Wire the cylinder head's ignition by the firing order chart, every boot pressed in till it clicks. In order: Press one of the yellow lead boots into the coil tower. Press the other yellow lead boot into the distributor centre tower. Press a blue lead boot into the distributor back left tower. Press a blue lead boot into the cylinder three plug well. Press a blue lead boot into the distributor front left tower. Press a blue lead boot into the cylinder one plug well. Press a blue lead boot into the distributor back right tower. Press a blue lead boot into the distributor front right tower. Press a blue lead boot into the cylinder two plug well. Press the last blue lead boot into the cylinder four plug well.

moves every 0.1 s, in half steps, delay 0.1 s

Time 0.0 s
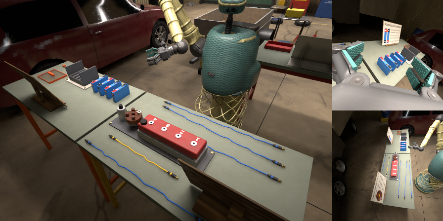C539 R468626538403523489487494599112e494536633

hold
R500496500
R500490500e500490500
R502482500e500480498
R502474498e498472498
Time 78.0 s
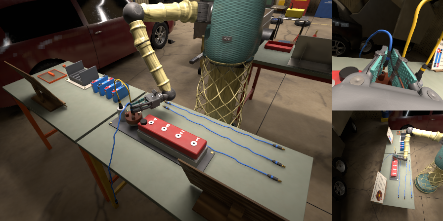C539 R453662455416500446446500584013e456558528

hold
hold
hold
hold
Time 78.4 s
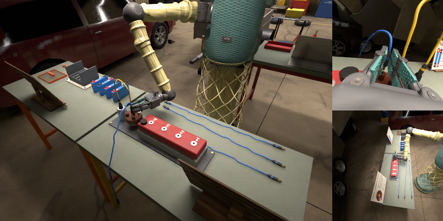C539 R453662455416500446446500584013e456558528

hold
hold
hold
hold
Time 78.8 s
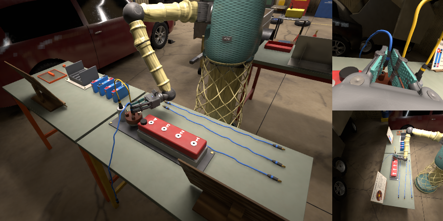C539 R453662455416500446446500584013e456558528

hold
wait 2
R500500500
R500504502
R500508502
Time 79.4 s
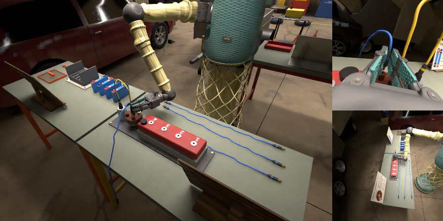C539 R452662455416500446446500584013e456559528

R500510502
R500510500
R500508500
R500508500
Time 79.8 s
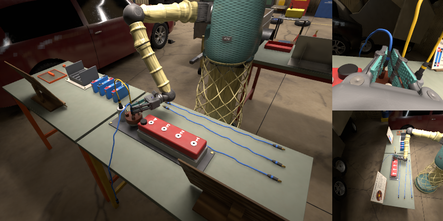C539 R452665455416500446446500584013e456560528

R502510500
R502510500
R502512500
R500516500
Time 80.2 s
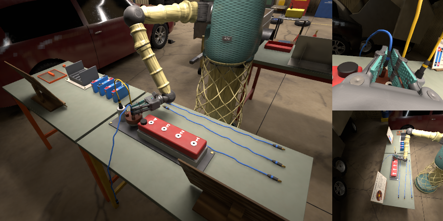C539 R452666455416499446446500584013e457562527

R498516500500500500500
R498512500e505506493
R498514500
R498516500
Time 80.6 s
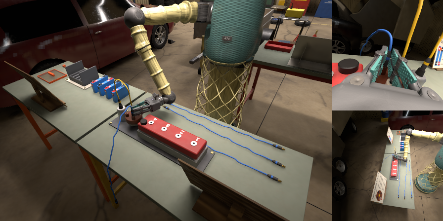C539 R453668455416499446446500584013e457564526

R496520500
R496520500
R496520500
R496526500
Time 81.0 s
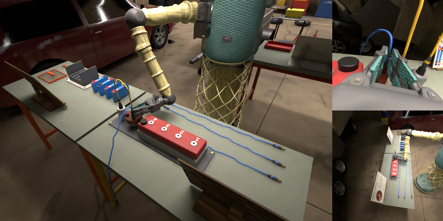C539 R453670455416498446446500584013e458565525

R498504498500500500500
R496504498502500496500
hold
hold
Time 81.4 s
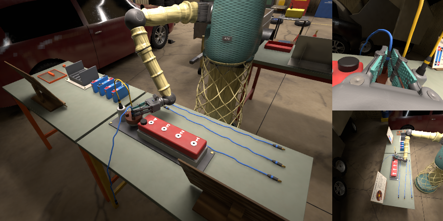C539 R453670455416499446446500584013e458565525

R498504498
hold
R498504500
R498500500
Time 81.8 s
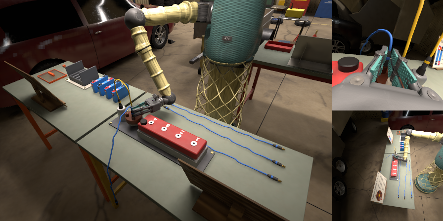C539 R453670455416499446446500584013e457565526

R498498500
R498496500
hold
hold
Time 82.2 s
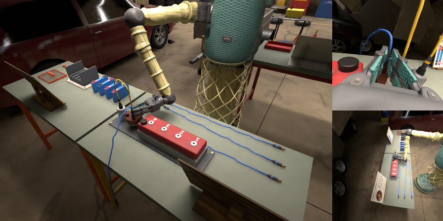C539 R452670455416500446446500584013e457565526

R498498500500500500511
R500498500
R504498502
R513498508
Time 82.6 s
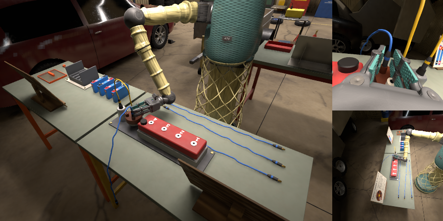C539 R452669455416500446446500584024e457564526

R527490513498500500500
R540478515496502498500
R553464514495508493500
R562450507491512491500e504482497
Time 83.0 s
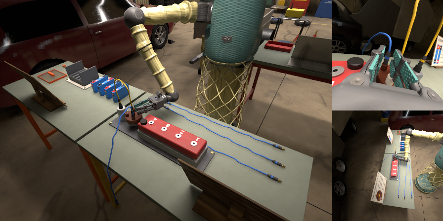C539 R459666458415501447447503585024e457563526

R560444485488514486500e511482489
R555444460486516484505
R544452435486518482500
R530464417486518482505
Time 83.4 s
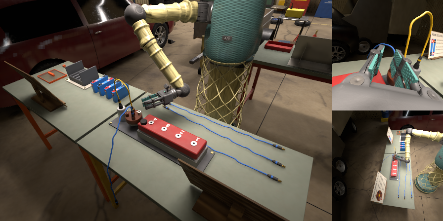C539 R472654453410506456458516589029e459560525

R514480403486516482500
R500496397486516482503
R486508400486516482500
R475522404486516482503e528540467
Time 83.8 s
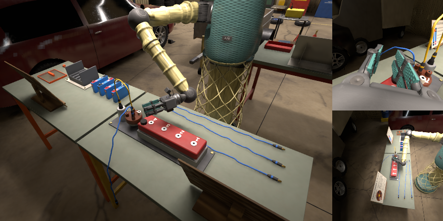C539 R473651431406515468474531592036e464564519

R463534411484514482500e526546471
R456544416484514482500e523550477
R446554427486514480500
R441560434486514480500
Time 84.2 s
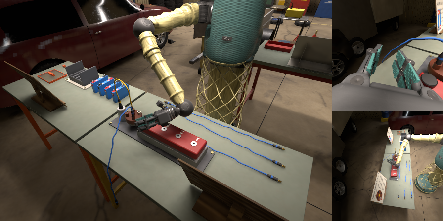C539 R464659412406525479491543590039e470574512

R434564446484514482500
R435570454484514482500
R432572463486514482500
R433570470486512484500
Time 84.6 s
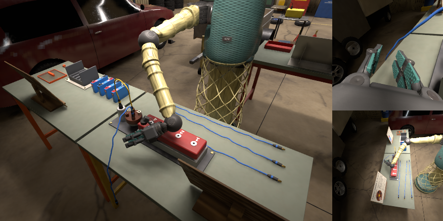C539 R450674400408537488510553584039e475589507

R438564478488510486500
R445554485491506489500
R459538489495502493500
R472526495
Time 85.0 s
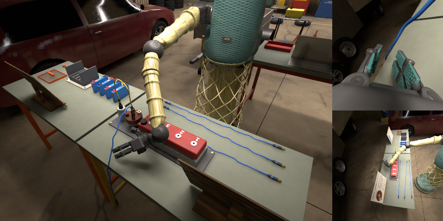C539 R437687396411545493522557579039e481601505

R484514496
R492506499
R496500500500500500500
hold
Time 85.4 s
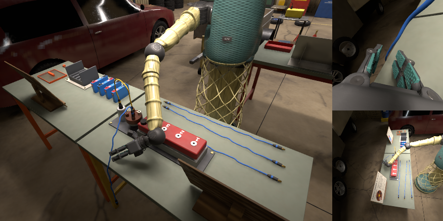C539 R434690395411545492522557579039e483605505

R502500500
hold
hold
R490506499498500500495
R478512499498500500483
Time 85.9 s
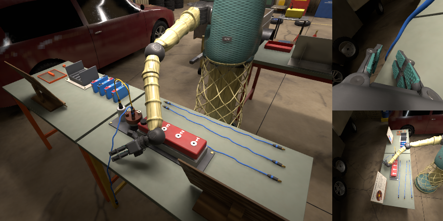C539 R434690395411545492522558579039e483605505

R468516498
R464516496
R472514499
R482510500
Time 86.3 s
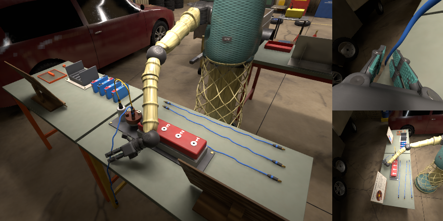C539 R426694395411545492523558578022e485609504

hold
R498500500
R500498500500500500478
hold
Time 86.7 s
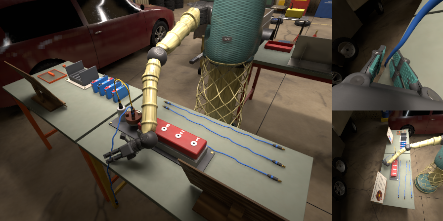C539 R425695395411545492523558578022e486610504

hold
hold
R500498500
R502488500498502498500
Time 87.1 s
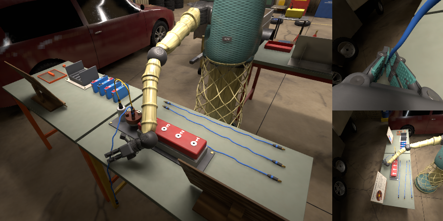C539 R425695395411545492523558578006e486610504

R506474503497504496500
R509454507495508489500
R513436512492512481500
R514418516491512477500
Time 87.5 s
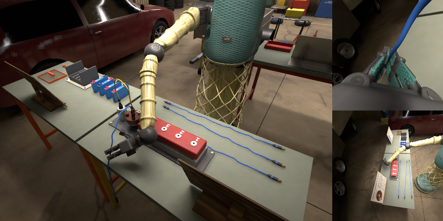C539 R426687396414550494529559575006e482605506

R518410518489512472500
R522406519488512468500
R526406519488510466500
R528408521488506466500
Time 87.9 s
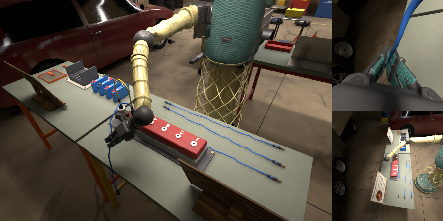C539 R430668399426567495547558567006e468590514

R530410522486502466500
R532410522486502464500
R532414522486500464500
R534418522484498464500
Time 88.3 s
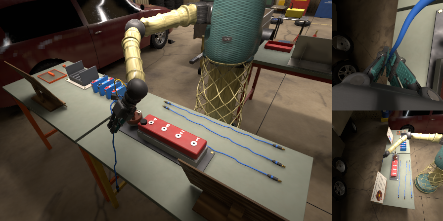C539 R437648404445582488562550560006e456579527

R536422522484496464500
R536426520484492464500
R536432518484488466500
R536438517484484468500
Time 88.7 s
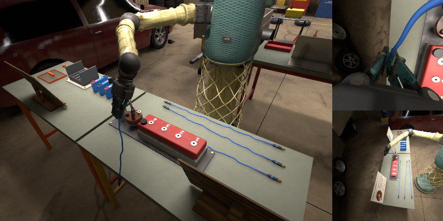C539 R444631409468591475571541557006e447573540

R538442515484482468500
R539446513484480468500
R539450513484478470500
R541454509483478472500
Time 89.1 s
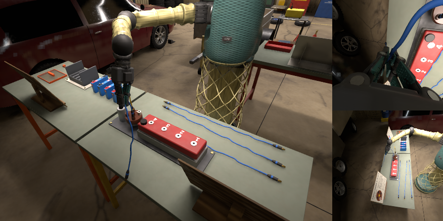C539 R452619412493592461571532563006e441572552

R541460507483478474500
R538468503485480476500e489522523
R534474498488484480500e494520513
R525484497494490487500
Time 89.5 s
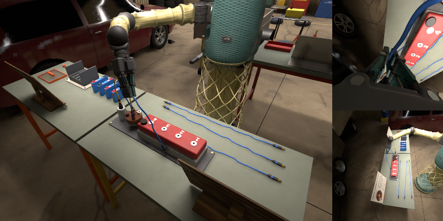C539 R460610413516586452566527570006e437575559

R515492496495494493500
R508496499
hold
hold
